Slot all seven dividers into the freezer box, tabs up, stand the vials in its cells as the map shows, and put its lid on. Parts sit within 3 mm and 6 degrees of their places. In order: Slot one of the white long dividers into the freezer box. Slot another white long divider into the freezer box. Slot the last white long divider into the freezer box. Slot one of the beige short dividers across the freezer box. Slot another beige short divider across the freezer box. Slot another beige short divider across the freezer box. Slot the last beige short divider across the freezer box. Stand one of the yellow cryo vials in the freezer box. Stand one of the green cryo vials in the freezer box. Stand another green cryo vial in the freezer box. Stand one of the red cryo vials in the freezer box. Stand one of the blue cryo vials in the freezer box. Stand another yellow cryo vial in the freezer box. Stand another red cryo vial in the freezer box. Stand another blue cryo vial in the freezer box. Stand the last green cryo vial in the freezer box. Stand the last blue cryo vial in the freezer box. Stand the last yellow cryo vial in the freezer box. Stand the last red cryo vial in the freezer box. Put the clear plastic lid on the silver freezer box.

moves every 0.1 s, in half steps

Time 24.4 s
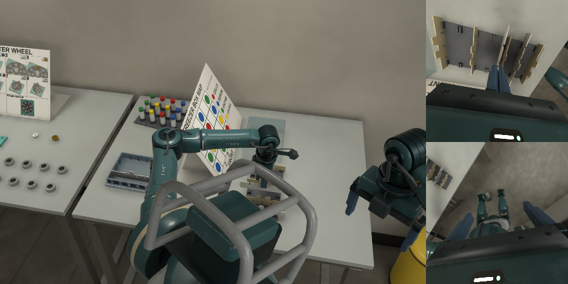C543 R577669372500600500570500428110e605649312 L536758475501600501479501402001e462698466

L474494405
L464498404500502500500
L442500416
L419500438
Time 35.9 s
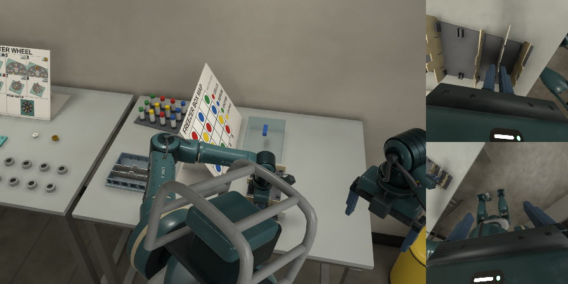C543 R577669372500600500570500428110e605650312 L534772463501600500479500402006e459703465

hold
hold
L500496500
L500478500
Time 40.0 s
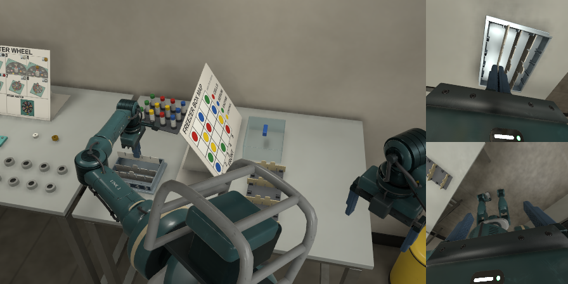C543 R577669372500600500570500428110e605650312 L425761519500600501475500403001e412698445

hold
L500502500
L499504501503500500500
L499508501
L499510499
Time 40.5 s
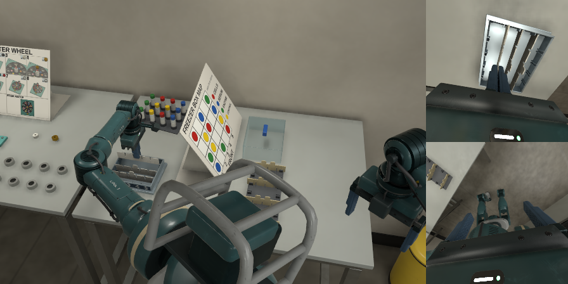C543 R577669372500600500570500428110e605650312 L424762519500600502475502403001e412698444

L500510500
L500510500
L501512501
L500512500
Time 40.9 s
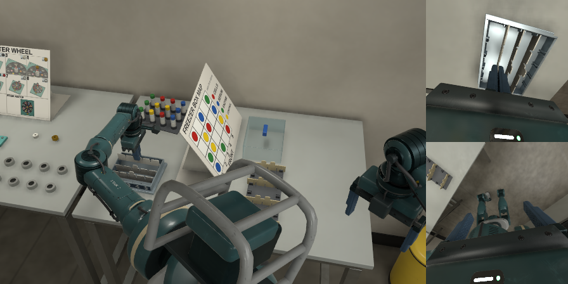C543 R577669372500600500570500428110e605650312 L424765519500600502475502403001e412698444

L500512500
L500512500
L500512500
L500510500
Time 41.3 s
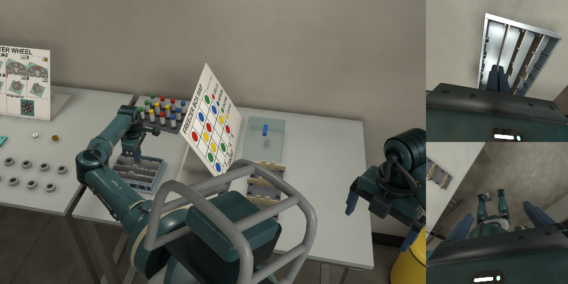C543 R577669372500600500570500428110e605650312 L424767519500600502475502403001e412698445

L500510500
L500512500
L499512501
L500512500
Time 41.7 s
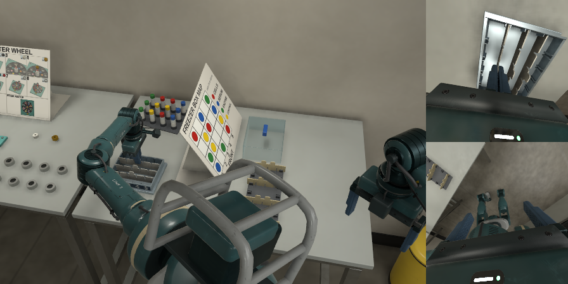C543 R577669372500600500570500428110e605650312 L424769519500600502475502403001e413699445

L500508500
hold
hold
L500500500500500500514
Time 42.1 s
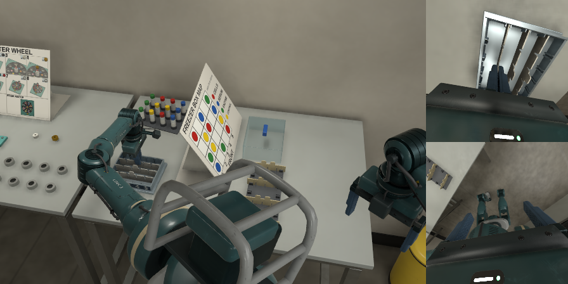C543 R577669372500600500570500428110e605650312 L424770519500600502475501403003e413699445

L500500500500500500511
hold
hold
L500494500
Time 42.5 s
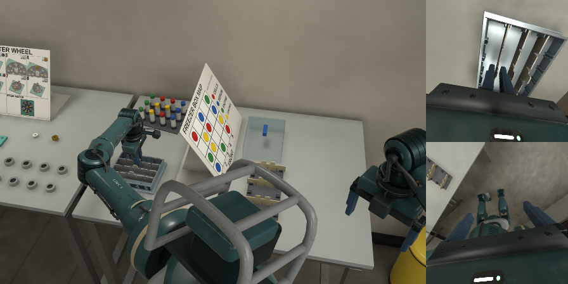C543 R577669372500600500570500428110e605650312 L424770519500600502475501403012e413699445

L500476500
L501450499501500499500
L508422500506500497504
L516404501511500494503
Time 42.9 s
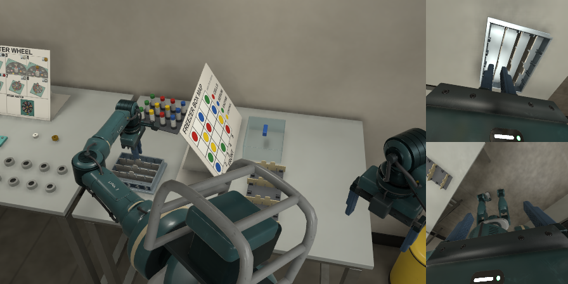C543 R577669372500600500570500428110e605650312 L426757519502600505475505403016e411698443

L524394503515498490500
L531392505521498487500e479504478
L534388504522498485500e484506482
L534390504522498485505e491504489
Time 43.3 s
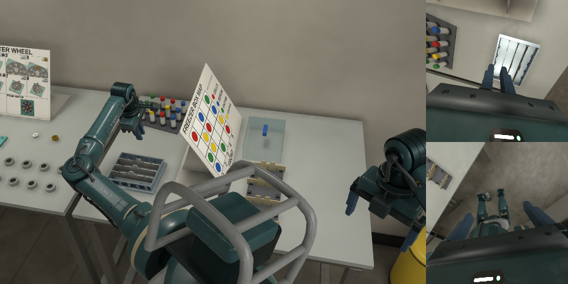C543 R577669372500600500570500428110e605650312 L432734520511597520478522405016e406698439

L538388506522498485500e497500497
L544392506522498485500e503498503
L554396504521498487500e510496512
L565402503519496488503e516492518
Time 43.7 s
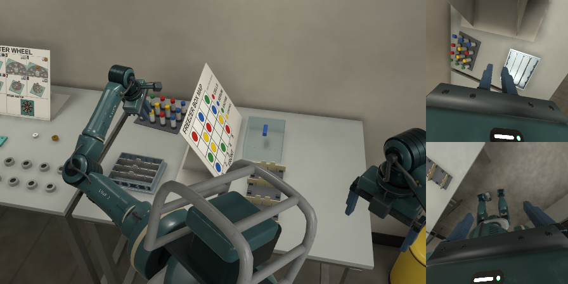C543 R577669372500600500570500429110e605650312 L442711521520591535483539409023e407698439

L577412503518496489500e524490525
L589426501514498491500
L599444499511498494500
L605460499508498494500
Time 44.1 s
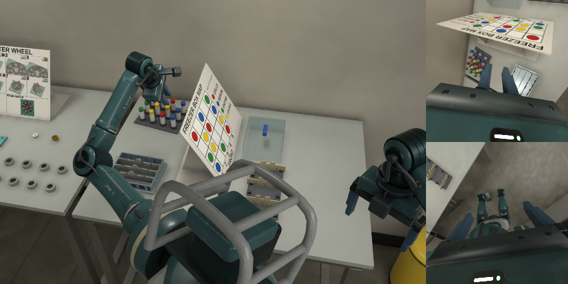C543 R577669372500600500570500428110e605650312 L461697521524586545487549414023e413695446

L596476499504498496500
L585488500
L571496498
L565504498
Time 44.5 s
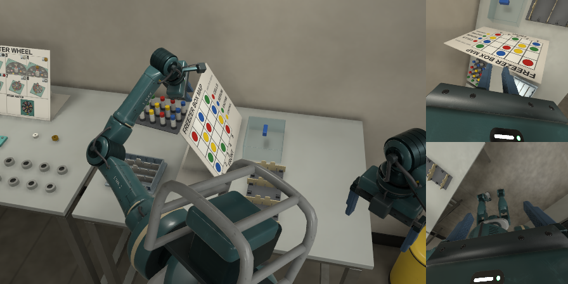C543 R577669372500600500570500428110e605650312 L478694520525585546488549414023e421693452

L579512497499500501500e536484520
L598522498497500503500e551480528
L605532496494500503500e561486532
L603548495490500505500
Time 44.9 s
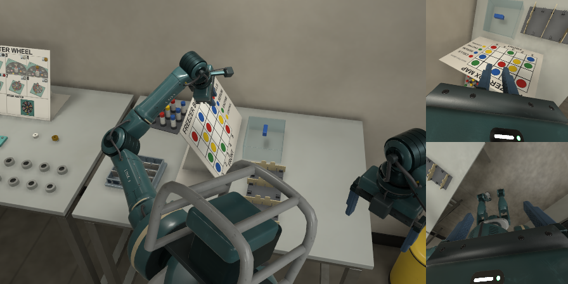C543 R577669372500600500570500429110e605650312 L499700519524587542487546412023e431690457

L596562494488502508500
L588572494485502508500
L580582493483502509500
L569588493483502509500
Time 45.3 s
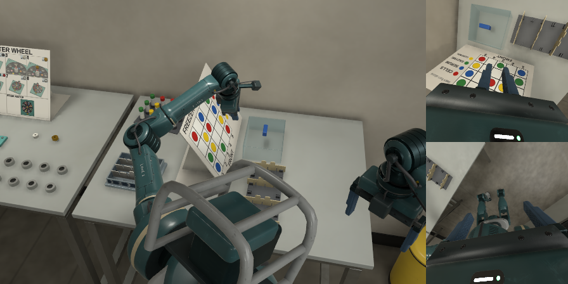C543 R577669372500600500570500428110e605650312 L517716518518593532484535408023e445690463

L562596492482502511500
L556598492479502511500
L554602492479502511500
L552602494479500511500
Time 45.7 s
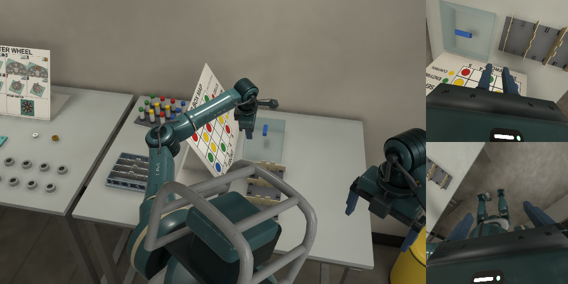C543 R577669372500600500570500428110e605650312 L529738516511598517480519404023e459695465

L551602493479500511500
L548596493482500511500
L541586494483500509500
L535568495486500509500
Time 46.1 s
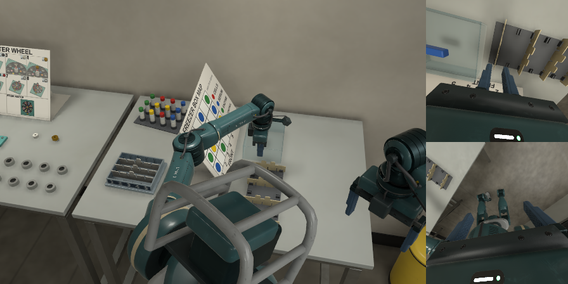C543 R577669372500600500570500428110e605650312 L538757515503600503480503402023e477702465

L524546498492500506500
L514526500496500502500
L506512500
hold
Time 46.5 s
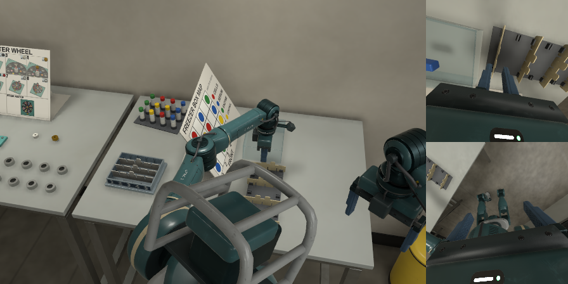C543 R577669372500600500570500429110e605650312 L541763515501600500480500402023e486704463

hold
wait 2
L500512503501502501500
L500526506
L500536506501502501500
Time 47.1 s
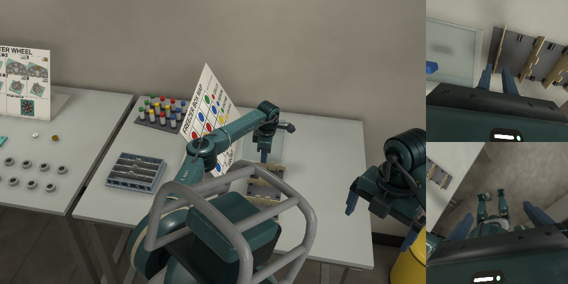C543 R577669372500600500570500428110e605650312 L541765515501600500479500402023e487705462

L500538503503500500500
L501530501
L500520500
hold
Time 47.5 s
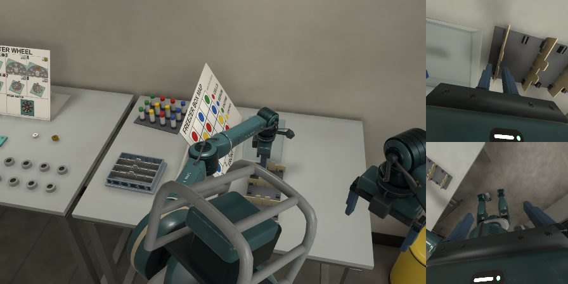C543 R577669372500600500570500428110e605650312 L541771516501600501479502402023e488708462

hold
hold
L500500500500500500477
hold
hold
